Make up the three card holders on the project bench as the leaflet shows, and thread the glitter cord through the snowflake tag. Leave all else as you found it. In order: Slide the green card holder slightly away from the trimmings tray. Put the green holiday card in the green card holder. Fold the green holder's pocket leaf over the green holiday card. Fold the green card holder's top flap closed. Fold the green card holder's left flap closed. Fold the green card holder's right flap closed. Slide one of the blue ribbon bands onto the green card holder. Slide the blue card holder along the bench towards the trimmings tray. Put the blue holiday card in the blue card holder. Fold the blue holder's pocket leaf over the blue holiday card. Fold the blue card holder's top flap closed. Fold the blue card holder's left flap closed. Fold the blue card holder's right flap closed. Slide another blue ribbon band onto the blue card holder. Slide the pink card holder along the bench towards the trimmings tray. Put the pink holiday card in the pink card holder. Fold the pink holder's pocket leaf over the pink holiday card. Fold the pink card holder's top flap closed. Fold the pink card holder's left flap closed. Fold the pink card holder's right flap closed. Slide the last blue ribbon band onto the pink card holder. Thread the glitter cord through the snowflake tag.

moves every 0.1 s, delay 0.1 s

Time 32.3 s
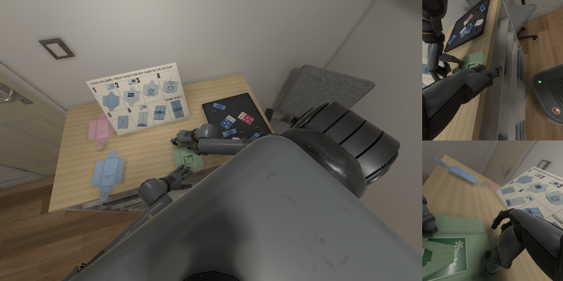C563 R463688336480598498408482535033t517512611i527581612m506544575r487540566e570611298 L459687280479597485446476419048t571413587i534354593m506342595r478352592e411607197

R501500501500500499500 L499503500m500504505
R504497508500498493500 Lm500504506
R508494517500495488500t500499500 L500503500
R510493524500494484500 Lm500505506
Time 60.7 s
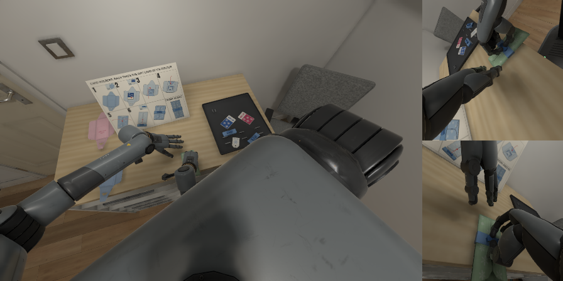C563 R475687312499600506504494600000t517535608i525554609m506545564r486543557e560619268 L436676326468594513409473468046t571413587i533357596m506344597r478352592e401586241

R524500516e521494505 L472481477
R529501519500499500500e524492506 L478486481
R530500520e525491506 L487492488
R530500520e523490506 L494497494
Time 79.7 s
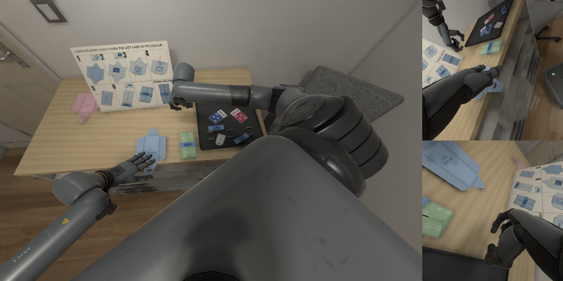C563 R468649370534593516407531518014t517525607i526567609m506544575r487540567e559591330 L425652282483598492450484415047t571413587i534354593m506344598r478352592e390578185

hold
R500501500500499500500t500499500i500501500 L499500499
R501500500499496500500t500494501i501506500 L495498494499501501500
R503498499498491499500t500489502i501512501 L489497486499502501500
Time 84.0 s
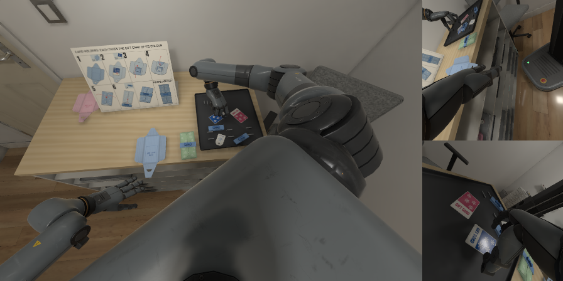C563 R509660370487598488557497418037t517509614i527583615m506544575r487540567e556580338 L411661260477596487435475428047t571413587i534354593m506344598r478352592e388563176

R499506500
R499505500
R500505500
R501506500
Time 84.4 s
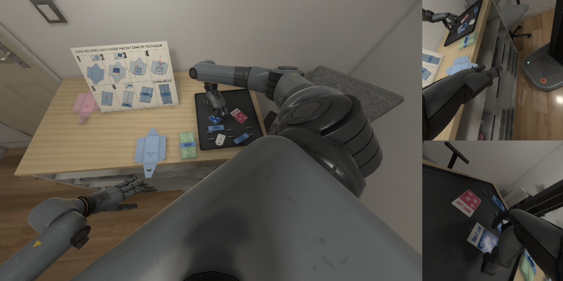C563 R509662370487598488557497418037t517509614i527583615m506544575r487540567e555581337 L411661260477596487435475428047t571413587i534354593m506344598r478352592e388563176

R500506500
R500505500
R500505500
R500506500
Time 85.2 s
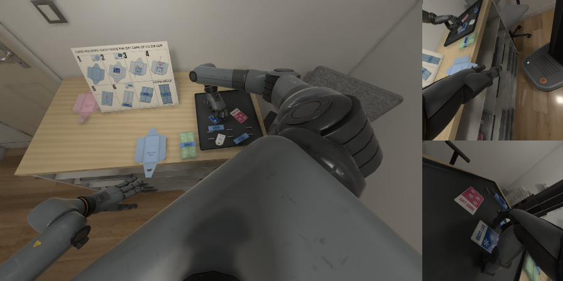C563 R509665371487599488557498418037t517509614i527583615m506544575r487540567e553583337 L411661260477596487435475428047t571413587i534354593m506344598r478352592e389563176

hold
hold
hold
R500502500
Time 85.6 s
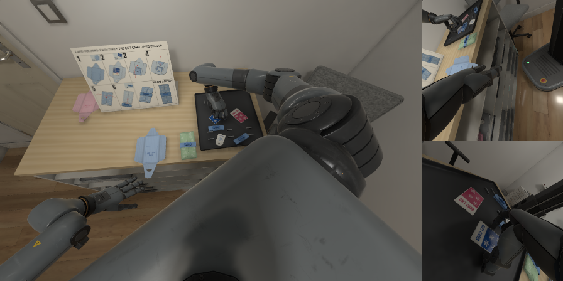C563 R509665371487598488557497418037t517510614i527583616m506544575r487540567e553583337 L411661260477596487435475428047t571413587i534354593m506344598r478352592e388563176

R500504500t500503496i500498496
R500505500t500505493i500495493
R500505500
R500504500t500505497i500495497
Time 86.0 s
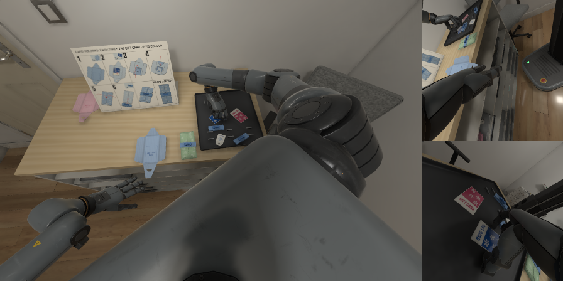C563 R509666371487598488557497418034t517512611i527581612m506544575r487540567e553583337 L411661260477596487435475428047t571413587i534354593m506344598r478352592e388563176

R500503500t500501500i500499500
Rt500503500i500497499m500500499r500500499
R500503500t500505499i499495499m500500497r500500497
R500503500
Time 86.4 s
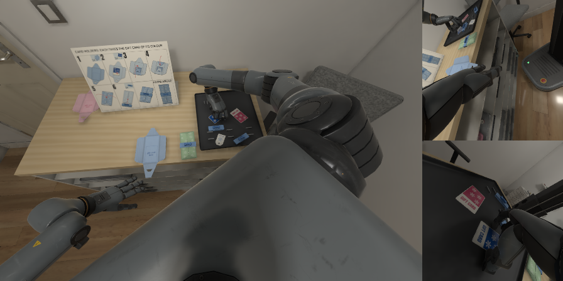C563 R509667371488599488557497418029t517515608i527578609m506544575r487540567e552584337 L411661260477596487435475428047t571413587i534354593m506344598r478352592e388563176

Rm500500497r500500497
Rm500500497r500500497
Rm500500497r500500497
hold
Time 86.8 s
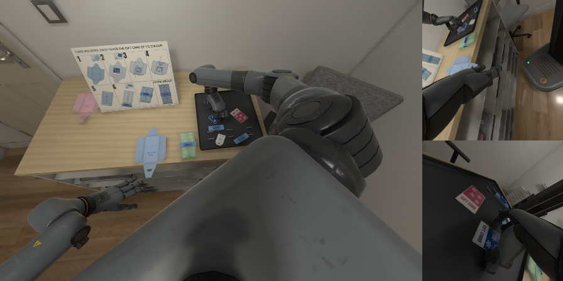C563 R509667371488599488557497418029t517516608i527578609m506544570r487540562e552584337 L411661260477596487435475428047t571413587i534354593m506344598r478352592e388563176

R500501500t501505499m500500497r500500497
R500500499
R500496499
R499492499m500500497r500501498
R496486498501502501500
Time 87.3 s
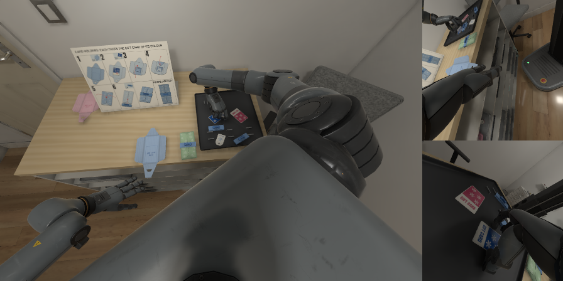C563 R509667370488598488557497418029t517516608i527578609m506544567r487540559e553583337 L411661260477596487435475428047t571413587i534354593m506344598r478352592e388563176

R491482494501505501500
R483483489500511500500i499494498m500501498r500501499
R475487484499517500500
R469491481499523500500
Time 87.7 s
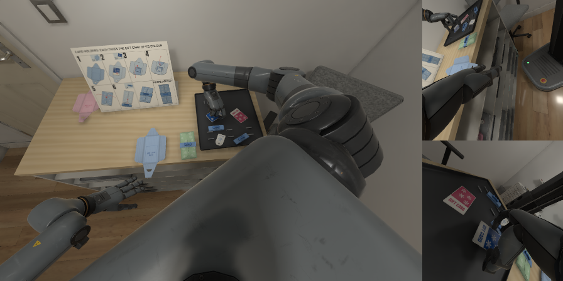C563 R505660368486599490549498413029t517516608i527578609m506544564r487541557e556582337 L411661260477596487435475428047t571413587i534354593m506344598r478352592e388563176

R466495480500526500500
R465497479500526500500
R466498478500526501500
R466499478500526501500e507506494
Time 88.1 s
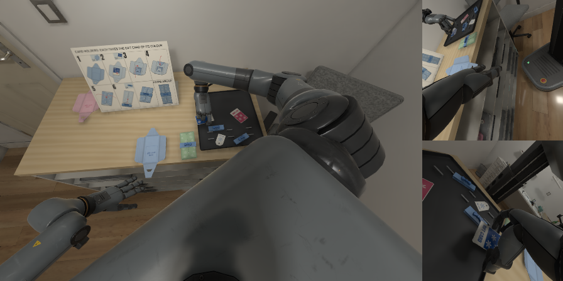C563 R490657359484599496514498401029t517516608i527578609m506545563r487542557e557585335 L411661260477596487435475428047t571413587i534354593m506344598r478352592e389563176

R466499479500527501500
R466500479500527501500
R467500479500526500500
R467500479500526500500
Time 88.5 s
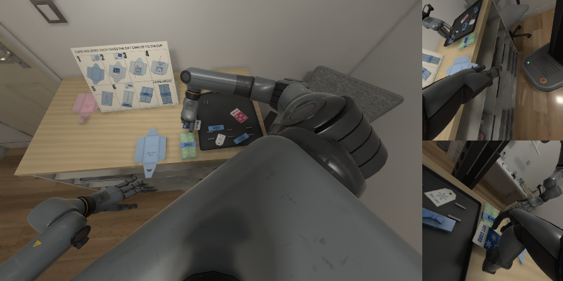C563 R475657350483599503474498404029t517516608i527578609m506545563r487542557e560588332 L411661260477596487435475428047t571413587i534354593m506344598r478352592e388563176

R466501479501527501500
R466501479501527501500
R467501478500527501500
R467501478501527501500
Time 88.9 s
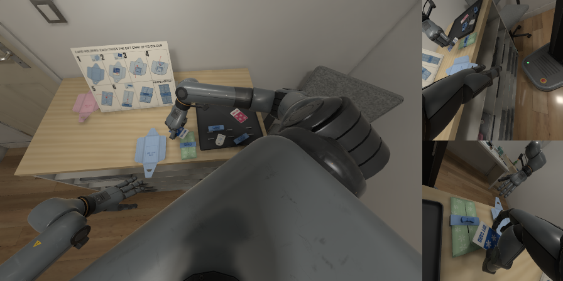C563 R460657341486599509438499422029t517516608i527578609m506545563r487542557e560593328 L411661260477596487435475428047t571413587i534354593m506344598r478352592e388563176

R467502478501526501500
R467503478501526501500
R467504478501527500500
R467504478501526500500
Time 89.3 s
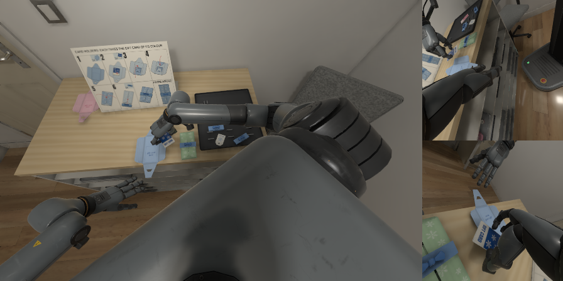C563 R445657332491599514412498453029t517516608i527578609m506545563r487542557e556602321 L411661260477596487435475428047t571413587i534354593m506344598r478352592e388563176

R468505479501525501500
R473508481501521501500
R480509485502515500500
R488509491501508500500
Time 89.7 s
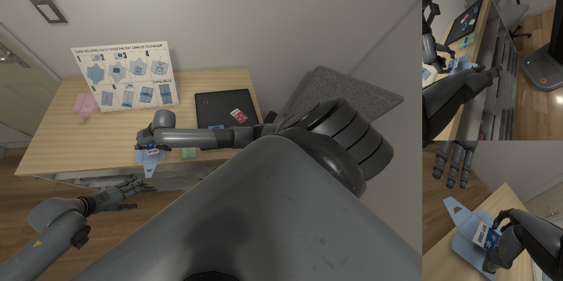C563 R432659323496599516401498488029t517516608i527578609m506545563r487542557e546613308 L411661260477596487435475428047t571413587i534354593m506344598r478352592e389563176

R494507496501503500500
R498505499
hold
hold
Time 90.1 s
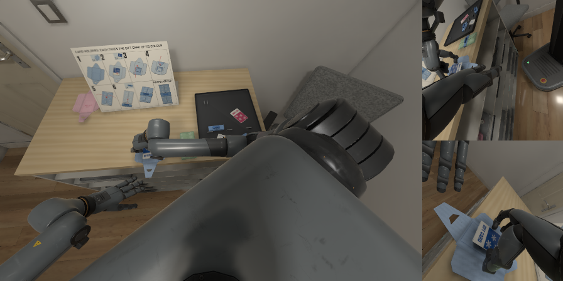C563 R428663320497598517400498495029t517516608i527578609m506545563r487542557e542615303 L411661260477596487435475428047t571413587i534354593m506344598r478352592e389563176

hold
R501501498500501500500t502510498i499489497m500499502r500500501 L501502501
R502504497500502500500t503518496i499482493 L503505502
R503506495500503500500t503523494i498477491m500500501 L506509503
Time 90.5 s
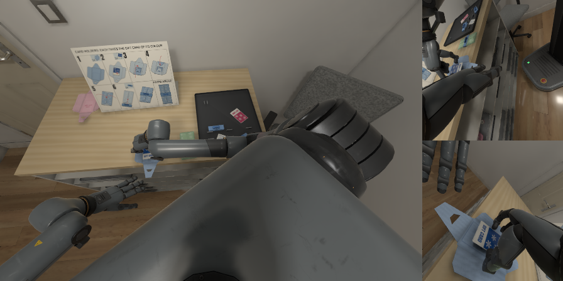C563 R429663320498598518400498496029t517516608i527578609m506545564r487542557e542615303 L411662260477596487435475428047t571413587i534354593m506344598r478352592e389564176

R503508494500504500500r500501500 L507512505
R502508495500503500500m500501499r500501499 L508513506500501500500
R502507497t503517495i499484494m500500499 L508512507
R501505499500501500500t501506499i499495499m500499500r500499500 L508509509
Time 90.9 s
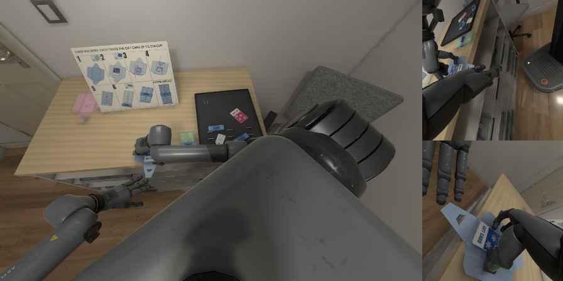C563 R430666318498598518400498501029t516516609i527577609m506545564r486543557e543617299 L414667262477596487435474429047t571413587i534354593m506344598r478352592e389570178

Rt500499500i500501500m500499501 L508505510
Rt500498500i500502501m500500501 L505503507
R500497500t500497500i500503502 L502501504500501501500
R500494500t500495503i500504504m500500502r500500502 L501500501
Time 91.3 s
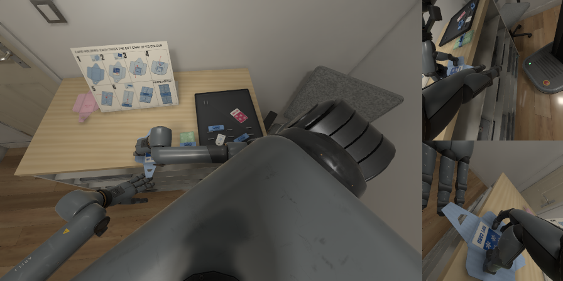C563 R430667317499598517400498501030t516515609i527578610m506544565r487542557e543617298 L417670266476596487434474429047t571413587i534354593m506344598r478352592e390575181

R500491502499501501500t501497502i500502502m500499505r500499505
R498487507497506503500m500500506r500499505
R496485514495511505500t501500500m500500506r500499506
R494488526493516507500m500500505r500499505
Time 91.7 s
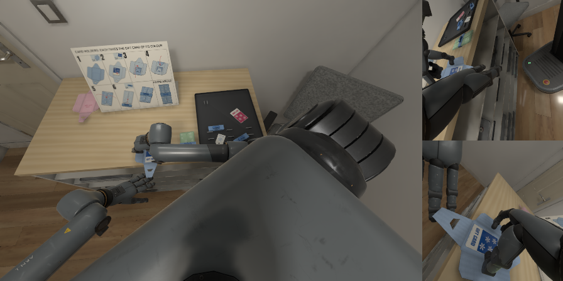C563 R429662319496599515400495508034t516511611i527581613m506544570r487541562e543617298 L417670266476596487434474429047t571413587i534354593m506344598r478352592e390575181

R491492535491520509500
R491498538491521510500m500500502
R492504537492520509500m500500501e490501497
R494509529494515507500m500500501e493498505
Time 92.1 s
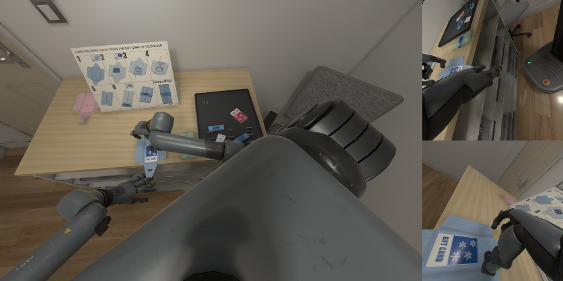C563 R425660334486599504408486538034t517512611i527581613m506544574r487540566e539618295 L417670266476596487434474429047t571413587i534354593m506344598r478352592e390575181

R497512520497509505500e495498505
R499513511e497500500
R500511503500501501500
R500507500 L500500500
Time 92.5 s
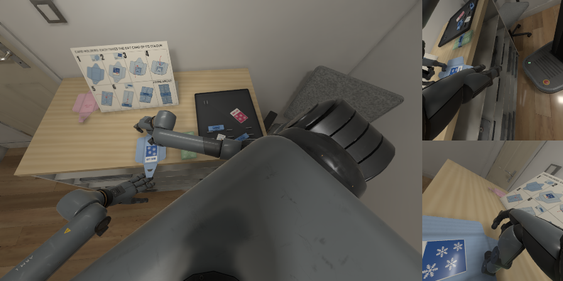C563 R423665342481598501414483549034t517512611i527581613m506544575r487540566e537617297 L417669266476596487434474429047t571413587i534354593m506344598r478352592e390575181

R500504500
hold
Rt501500500
hold
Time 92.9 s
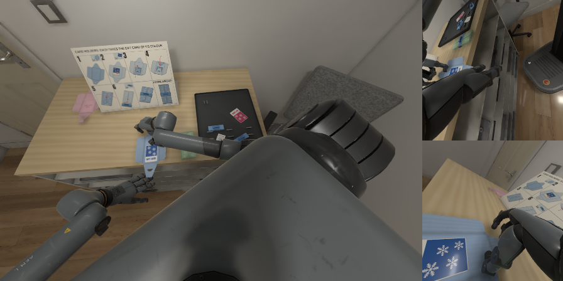C563 R423666342480598501415482549034t517512611i527581613m506544575r487540566e536617297 L417669266476596487434474429047t571413587i534354593m506344598r478352592e390575181

hold
hold
hold
L499499505
Rt500500501 L498497510
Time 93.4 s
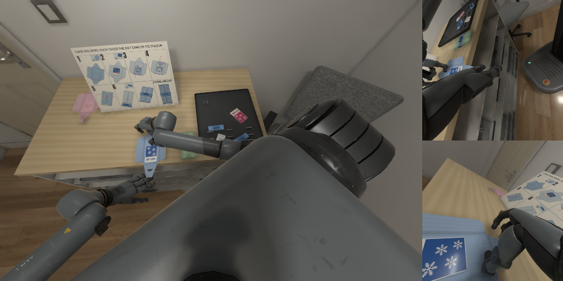C563 R423666342480598501415482549033t517512610i527581613m506544575r487540566e536617296 L417669266476596487434474429047t571413587i534354593m506344598r478352592e390575181

L498491512
L498485512
L499479511
L499477510
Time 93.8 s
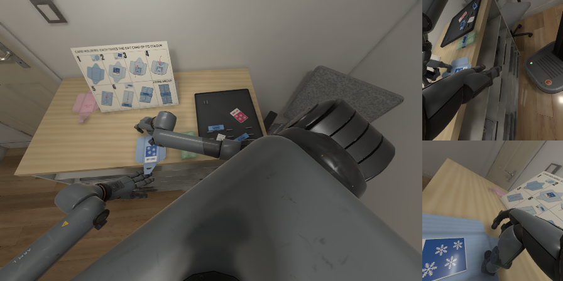C563 R423666342480598501415482549034t517512611i527581613m506544575r487540566e536617296 L416666271476596487434474429047t571413587i534354593m506344598r478352593e389575184

L499480514
L498483518
L496487521501499499500r500501500
L495493523
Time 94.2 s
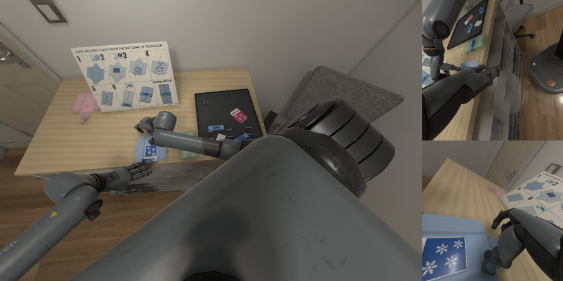C563 R423666342480598501415482549033t517512611i527581613m506544575r487540566e536617297 L416657277475596487434474429047t571413587i534354593m506344598r478352593e387573188

L494501523r500500499
L493508520r500499499
L492514513
L492518507
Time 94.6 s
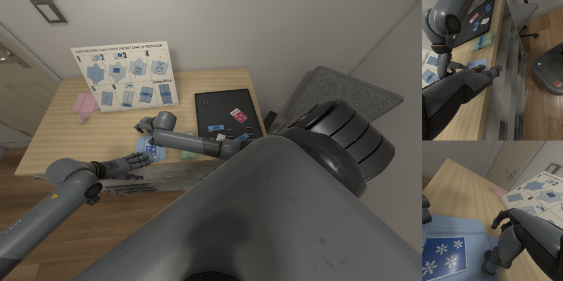C563 R423666342480598501415482549033t517512611i527581613m506544575r487540566e536617296 L413657286476596488435475429047t571413587i534354593m506344598r478353592e386576195

Rt499499501 L493518501
L495515497m500499498
L498511498
L499507499m500498497
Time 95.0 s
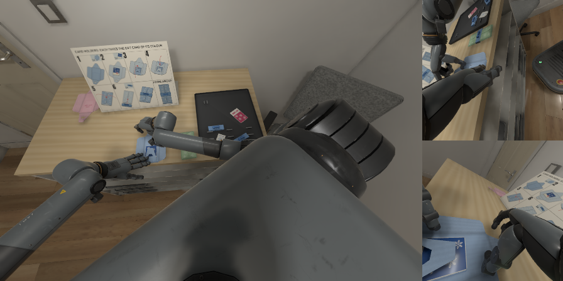C563 R423666342480598501415482549033t517512611i527581613m506544575r487540566e536617296 L410664288477596488434475429047t571413587i534354593m506344598r478352593e388579197

Lm500499498
Lm500499498
Rt500499500
hold
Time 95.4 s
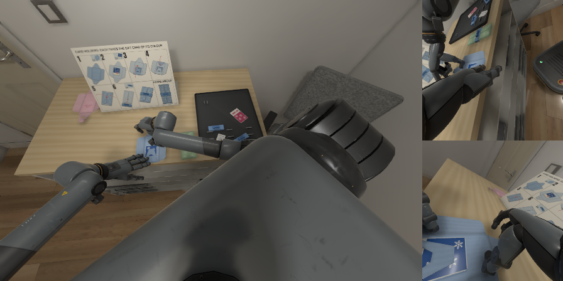C563 R423666342480598501415482549033t517512611i527581613m506544575r487540566e536617297 L410665287477597489434476428048t571413587i534354593m506344597r478352593e388580197

hold
L500502500m500500498
Lm500500497
R501501500 L500503500m500499497
R502500501500500499500 Lm500499497
R506497508499498494500 Lm500500499
R511494515498495488500
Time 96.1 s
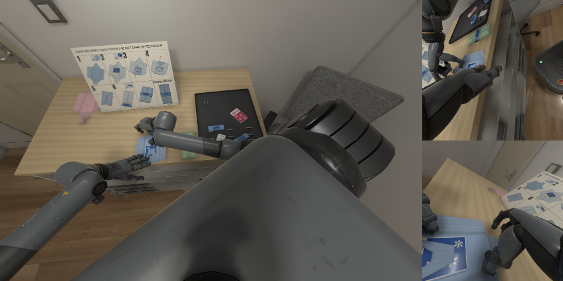C563 R424666342481598501414483549033t517512611i527581613m506544575r487540566e536617297 L410666287477597489434476428048t571413587i534354593m506342593r478352593e388580196

R514492520497493483500
R516494522496493482500 Lm500500501
R513498518497495486500 Lm500500502
R508502512498497490500 Lm500501503
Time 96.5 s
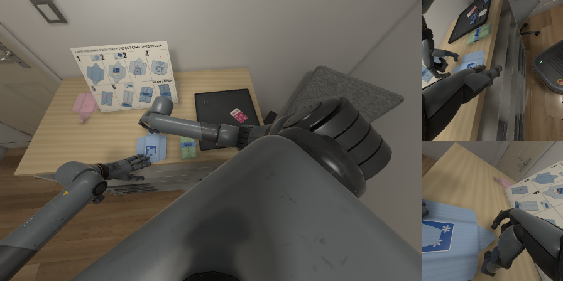C563 R430664350504600496409505541034t517512611i527581613m506544575r487540566e534612309 L410666287477597488435476428049t571413587i534354593m506341592r478352593e388580196

R504505505 Lm500505508
R501506501
R501505498 Lm500506508
R501502496 Lm500506507
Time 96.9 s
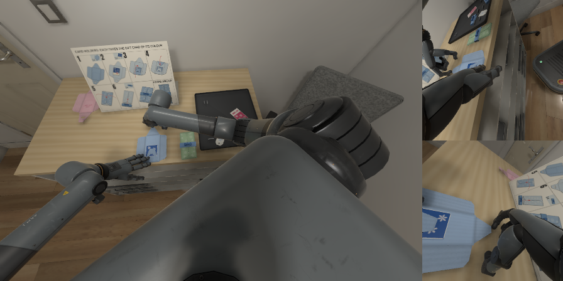C563 R433665353513599495409514539034t517512611i527581612m506544575r487540566e532609312 L410666287477597489434476428049t571413587i534354593m506341594r478352593e388580197

R500501495 Lm500505507
R500500495 Lm500505507
R499498496 L499502499498500501500
R499496497i500498500
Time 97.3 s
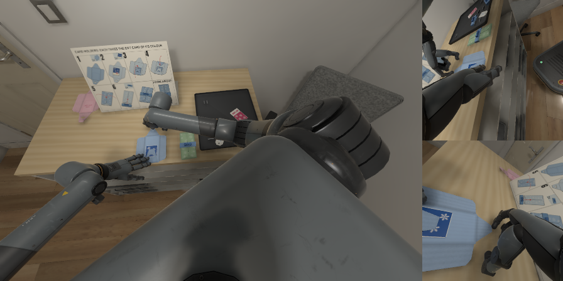C563 R433666351512599495409513539035t517512611i527582613m506544575r487540566e532610311 L411666287477597489434477429048t571413587i534354593m506343597r478352593e388580196

R500494497
R500492496
R500491493i500497499 Lm500503504
R501491491
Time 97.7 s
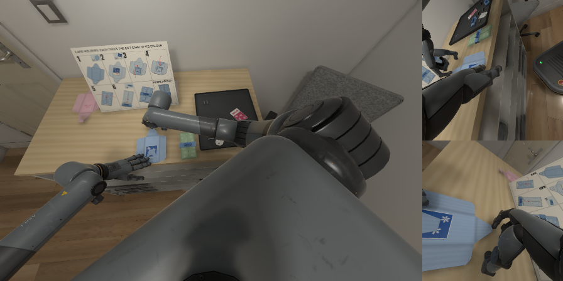C563 R433663350512599495409513539035t517512611i527582613m506544575r487540566e533610311 L411665287478597490433477429047t571413587i534354593m506344598r478352593e388580196

R502492487499502500500 Lm500503503
R502495483498507501500 Lm500503503
R502499482498515504500 Lm500502502
R501503482497522507500i500499501 Lm500502501
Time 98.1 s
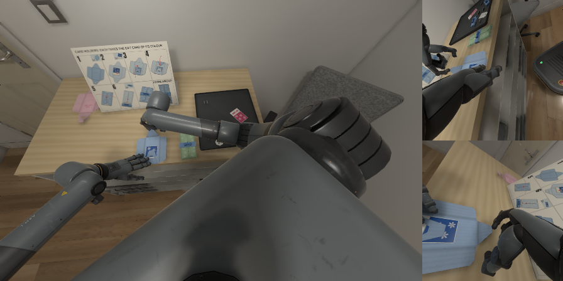C563 R434659346510599493411512544034t517512611i527580611m506544575r487540566e535612309 L411665288478597490434477429047t571413587i534354593m506345599r478352593e388580196

R501505482497525507500 Lm500501500
R501506482497526507500e506510474 Lm500501499
R500508483497526507500i500500501e508506482 Lm500500498
R500509483497526507500e507504487 Lm500499496
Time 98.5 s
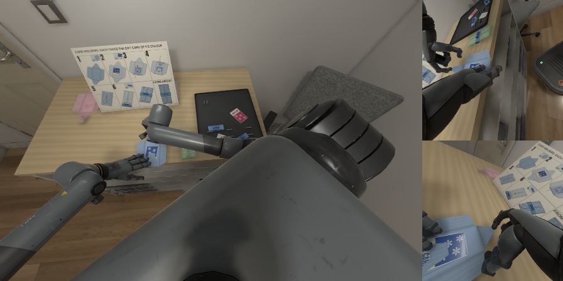C563 R434659338496599488431505573034t517512611i527580612m506544575r487540566e537617297 L410665288478597490434477429047t571413587i534354593m506345600r478352593e388580197

R500509485497526507500e505504489 Lm500498495
R499507488497526508500e502503490 Lm500498495
R499507489497526508500e501501495 Lm500501499
R499507490497525508500e499499502 Lm500501501
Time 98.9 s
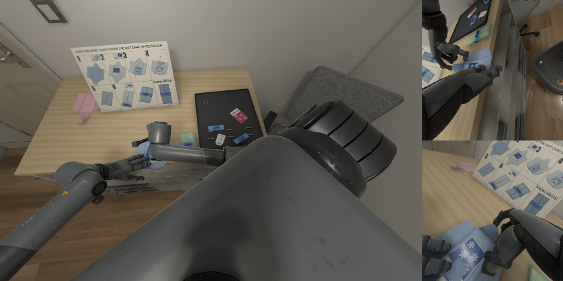C563 R433663331479597489465503593034t517512611i527580613m506544575r487540566e540619291 L411666287477597489434476429048t571413587i534354593m506342593r478352593e388580196

R499508492498522507500e497499504 Lm500502502
R499508494498517505500e496499502 Lm500501502
R499507497499510503500e496500500 Lm500502504
R499505499 Lm500502504
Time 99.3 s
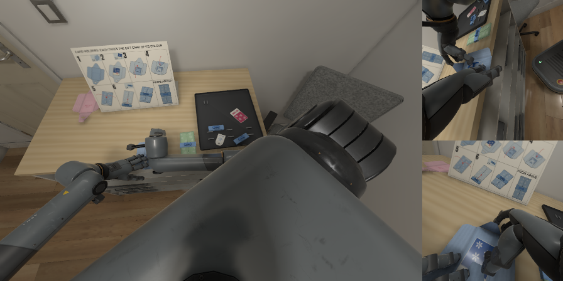C563 R433666328467594494496505600034t517512611i527580613m506544575r487540566e539619292 L410666287477597488434475429048t571413587i534354592m506342593r478352593e388580197

R500504499 Lm500503506
Lm500504507
Ri500499500 Lm500505508
Rt500501500i500500499 Lm500504505
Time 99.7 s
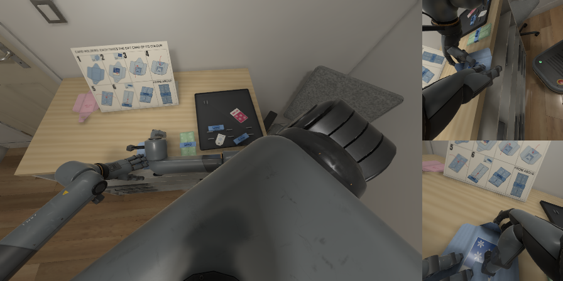C563 R432667328466594495499505600034t517512611i527580612m506544575r487540566e538619292 L410666287477597489434476429048t571413587i534354593m506342595r478352593e388580197

Ri500500499 Lm500503505
Ri500499500
Ri500499501
hold
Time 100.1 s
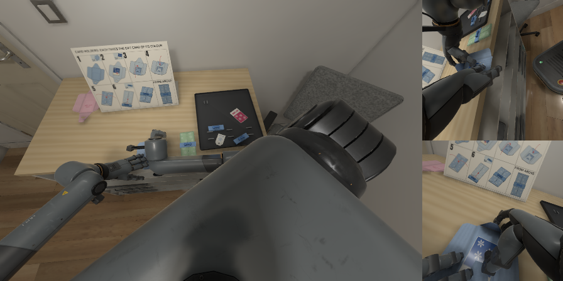C563 R432667328466594495499505600033t517512611i527581612m506544575r487540566e539619292 L410666287477597489434476429048t571413587i534354593m506343596r478352593e388580197

R499498501499500500500 Lm500504505
R498494503
R497490503
R496487502499500500500e496497508
R496488499e497497509
